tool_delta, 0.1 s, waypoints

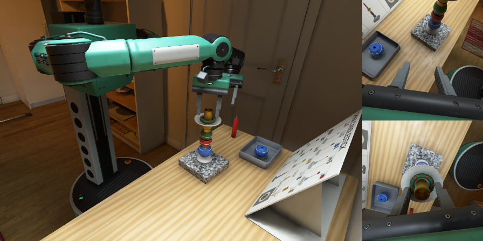R 97 307 632, -1 100 1, -97 -1 25, 50. L 199 350 828, -21 77 -60, -95 0 32, 51. Base. Camera 541, 1 48 88, 100 -2 0

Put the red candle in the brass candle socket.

R500499500500500446500 L472482483500481500500 B500501500
